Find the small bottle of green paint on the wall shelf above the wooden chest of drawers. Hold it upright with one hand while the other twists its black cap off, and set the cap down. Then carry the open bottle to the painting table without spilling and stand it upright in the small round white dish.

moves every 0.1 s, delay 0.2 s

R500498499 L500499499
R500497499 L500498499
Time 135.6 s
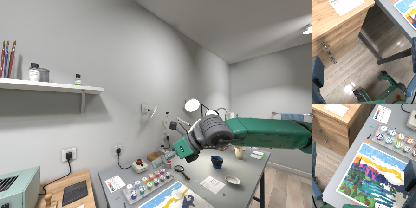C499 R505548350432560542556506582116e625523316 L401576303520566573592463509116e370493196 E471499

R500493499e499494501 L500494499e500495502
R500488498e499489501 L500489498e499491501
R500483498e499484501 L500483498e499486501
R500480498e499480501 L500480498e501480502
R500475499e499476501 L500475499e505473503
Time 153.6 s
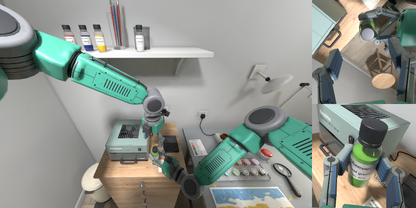C533 R496626329431517570571500570031e590557310 L496599328500600500582500443070e426500305 E500533

hold
L499498499
hold
hold
R498498499
R497498499 L498497498
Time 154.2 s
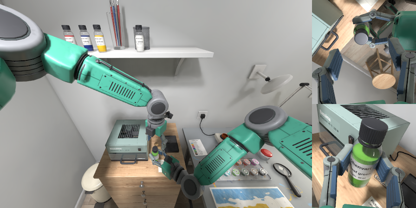C533 R496626329431517570571500570031e590557310 L498600327500600500582500442070e429501305 E500533

hold
hold
hold
L498509500500500500472
L496520501e500516507
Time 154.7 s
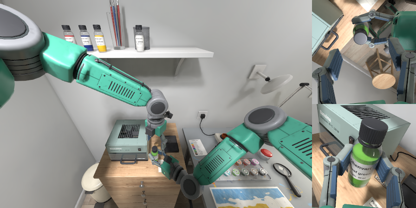C533 R495626330431517570571500570031e589557310 L498600327500600500582500442070e429500305 E500533

L495524501e501517507
L496521500e502515506
L498517499e503513505
L499515498
L499508499
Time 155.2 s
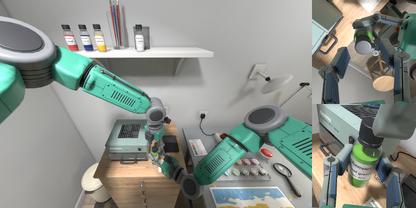C533 R495626329431517570571500570031e589557310 L496609328500600500582500442042e430506307 E500533

L499502499
hold
L499499498501500500460
L499499498501500500460
L500498499500500500460
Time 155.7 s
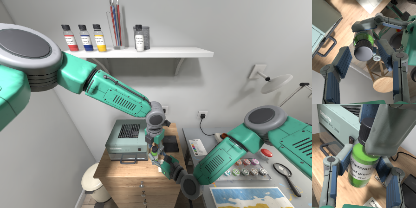C533 R495625329431517570571500570031e589557310 L496613328500600500582500442042e431508308 E500533

L500498499
L499499499500500500462
L499499498
L499499498500496500500
L499498498500478500500
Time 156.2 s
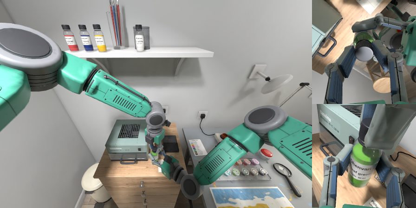C533 R495626329431517570571500570031e589557310 L496613328500600500582500442026e431508308 E500533

R499498499500500500500 L499498499500457499500
L499498499500446499500e512490495
L500498498500445500500
L500498498500445500500
L500498498500445500500
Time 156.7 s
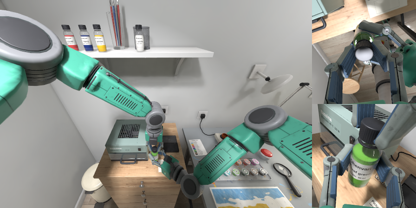C533 R495626329431517570571500570031e589557310 L496613328500600500600500499026e434504306 E500533

L500498499500445500500e516492493
L499498499500445500500
L499498499499445500500
L499498499499445500500
R499498499 L500498498500445500500
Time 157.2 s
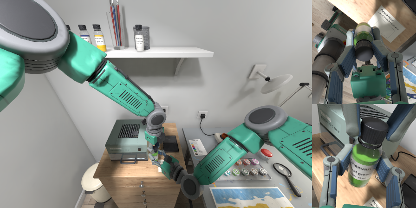C533 R495625329431517570571501570031e589557310 L496613328500600501555499584026e443497301 E500533

L500498498500445500500
L500498498499445500500e515497493
L500498499499445500500e506502499
L499499499499445499500e500503502
L499499499500446499500e496504504
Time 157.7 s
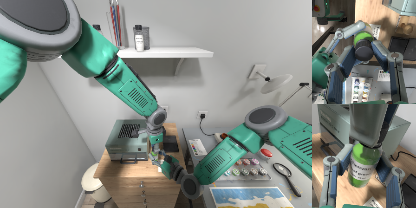C533 R495626329431517570571501570031e589557310 L496612328500600501459499591026e454492295 E500533

L499498499500446499500e495503504
L500498498499445499500e496504504
L500498499499445499500e498503503
L500499499500445499500e498503503
L499498499500445499500e497503503
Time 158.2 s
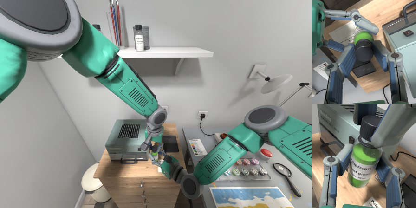C533 R495625330431517570571500570031e589556310 L496612328499600500401499515026e455491294 E500533

L499498498500445499500e498503503
L499498499501445499500e499502502
L500498499501445499500e499502502
L499499499501445499500e499502501
L499499499501445499500e505500498
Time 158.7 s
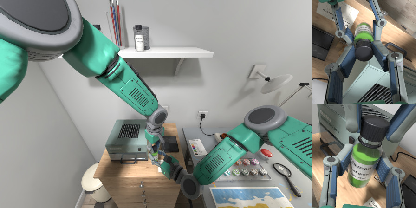C533 R495625330431517570571499570031e589557310 L496612328499600500433499425026e455491294 E500533

L499498498500445499500e506500498
L499497498500449500500e504501499
L499497498500467500500
L499496499
L499496499
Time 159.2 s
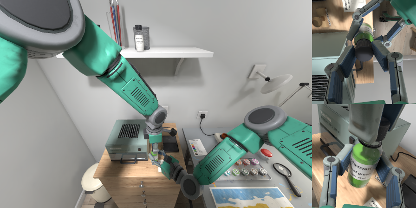C533 R495625329431517570571500570031e589557310 L496612328500600500521500402026e457490293 E500533

hold
hold
hold
L499493499
L499488498
L498485498
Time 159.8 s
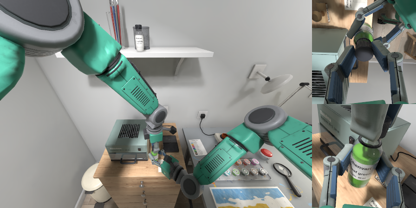C533 R495625330431517570571500570031e589557310 L496610328500600500526500403026e457489292 E500533

R501499498 L498486498
R511499498500502500500 L499487499
R522500498500504500500 L500489500
R534500498500506500500 L500493499
R541501497500507500500 L499498499
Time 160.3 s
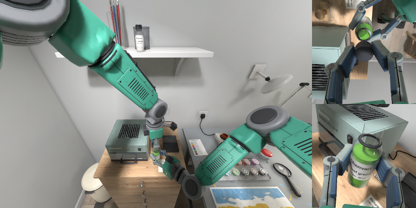C533 R498626329432517571572500569031e591557310 L496604328500600500526500403026e456486290 E500533

R544501497500508500500 L499509499
R544501497500508500500e528498490 L499521499e504517512
R544501497500508500500 L498535499e507527517
R543500498500508500500 L498544500e509534519
R543500497500508499500 L498550499e509539520
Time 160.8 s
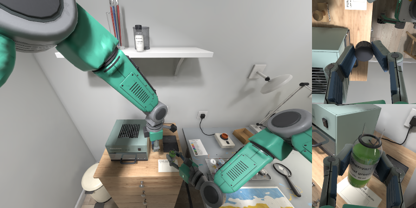C533 R520627328442517579581501559031e605557305 L496610328500600500525500403026e456488291 E500533

R542500497501508499500 L498551499e507542520
R535500497501507500500 L498551499e507544518
R525500498500505500500 L498549500e508544514
R513499499 L499543500e508540510
L498537499e503536509
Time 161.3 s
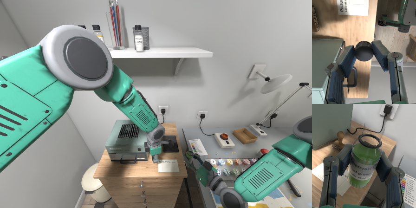C533 R541628327453517586588500548031e618555298 L496637329500600499525499403026e460508301 E500533

L498529499e502530507
L498525498e501526505
L499522499e502525504
L499522499e501524503
L499520499e501524503
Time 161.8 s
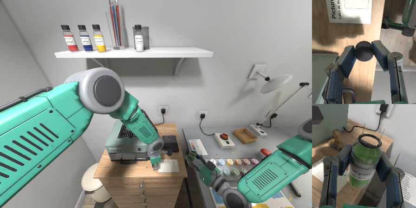C533 R543628327454518587588500547031e621554296 L495655329500600500525500403026e462524305 E500533

R499499499 L499518499
L499510499
hold
hold
hold
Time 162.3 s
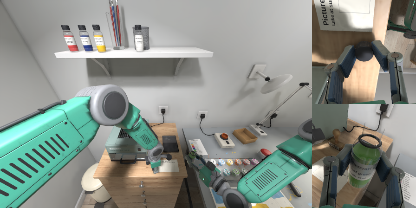C533 R543628327454518587588500547031e621555296 L495664329500600500526500403026e463534306 E500533

L499499499
L500501499
L500503499
L499503499
L499502499
L499502499
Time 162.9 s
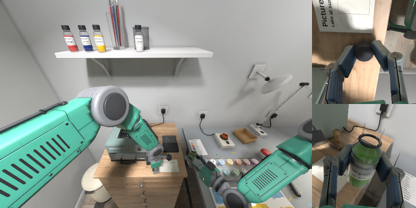C533 R543628327454518587588500547031e621555296 L496665329500600500526500403026e463535306 E500533

L499502499
L499502499
L499502499
L499498499
hold
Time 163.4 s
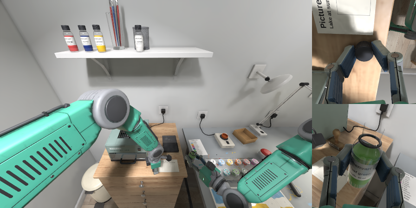C533 R543628327454518587588500547031e621555296 L495667329500600500525500403026e463537306 E500533

hold
hold
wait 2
L499499499500500500524
hold
hold
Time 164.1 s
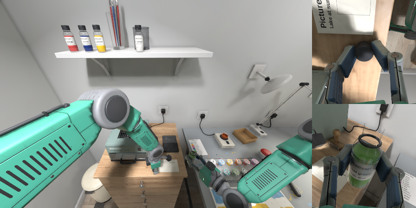C533 R543628327454518587588500547031e621555296 L495666329500600500525500403026e463537306 E500533

hold
hold
hold
L499494498
L499483497
L500470497
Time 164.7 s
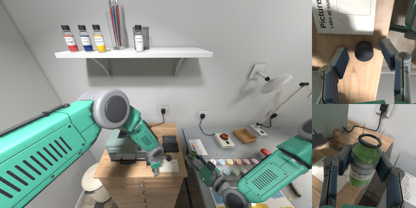C533 R543628327454518587588500547031e621555296 L495667329500600500525500403050e463536306 E500533

L499457497
L498448496e489457497
L494444495
L488445495500502500500
L479448495502505499500
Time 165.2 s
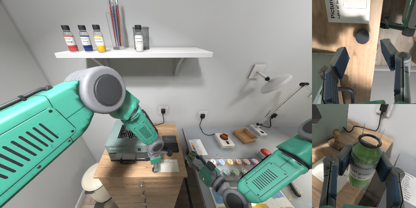C533 R543628327454518587588500547031e620555296 L495650328500600501525501403050e462521304 E500533

L470452495504507499500e474454489
L462457495507509499500
L458461495508509499500
L456463496509508499500e492459474
L456464496510508499500e496462471
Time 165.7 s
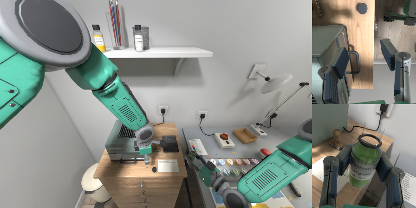C533 R543628327454518587588500547031e621555296 L483624326502600507516507402050e452494297 E500533

L455464496511508500500e494466471
L456465496510508500500
L456465496510508500500
L460468496509507500500e484476477
L468474496507506501500e484482483
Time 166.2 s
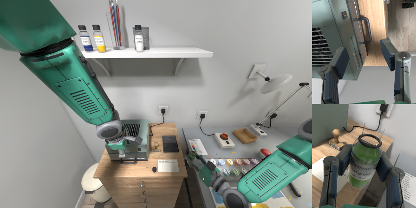C533 R543628327454518587588500547031e621555296 L461606324506597525502525403050e449474281 E500533

L478483497505504501500e488489489
L489492499e495496495
hold
L500499499
hold
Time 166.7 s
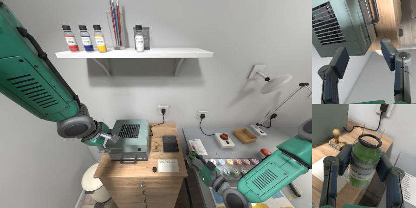C533 R544628327454518587588500547031e621554296 L447595323508593535493536407050e443465272 E500533

hold
hold
L498499499
hold
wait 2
B496500500
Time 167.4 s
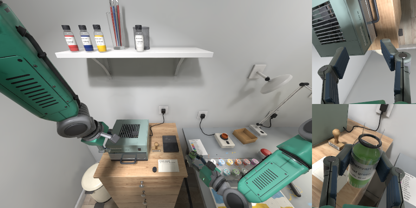C533 R544628327454518587588500547031e621554296 L447595323508593535493535407050e443465272 E500533

B486499500
B473498500
B461497500
B450496500
B441495500
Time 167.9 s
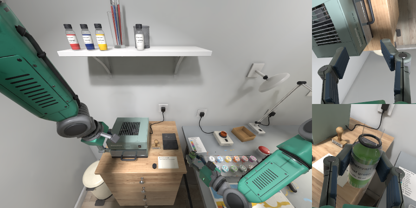C533 R544628327454518587588500547031e621554297 L447595323508594534493535407050e444465273 E500533

L499499498 B436495500
B434495499
B435495499
B439495500
B445496500
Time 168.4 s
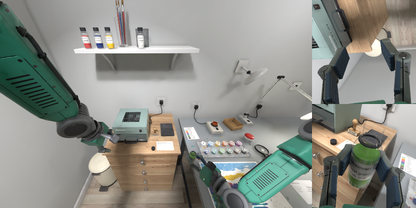C533 R544628327454518587588500547031e621555300 L447595323508593535493535407050e443465276 E500533

B453497500
B465497500
B477498500
hold
B498496498
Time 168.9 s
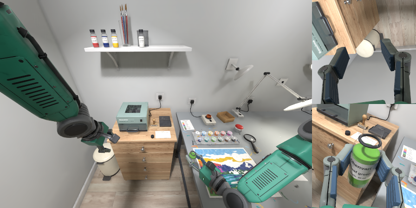C533 R543628328454518587588500547031e621555298 L447595324508593535493536407050e443466274 E500533

B501488495
B500478491
B499470488
B498461484
B498454481
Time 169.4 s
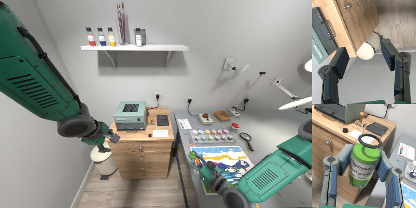C533 R545628327454518587588499547031e623554296 L448595323509593535493535407050e445465272 E500533

B498447479
B497442476
B496437474
B496434472
B496431471
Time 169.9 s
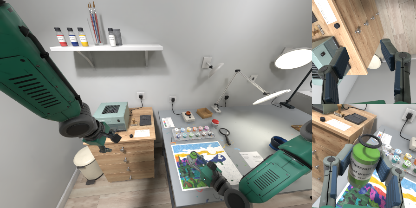C533 R545628327454518587588500547031e620554297 L448595323508593535493535407050e442465271 E500533

B496428470
B495427469
B495427469
B496428470
B496431472
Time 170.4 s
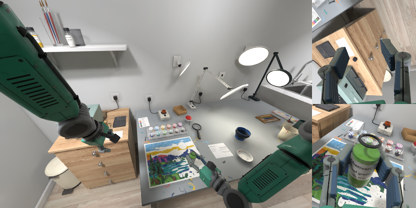C533 R544628327454518587588500547031e617554297 L447595323508593535493535407050e440465271 E500533

B496435473
B497440475
B497446477
B497452480
B498459483
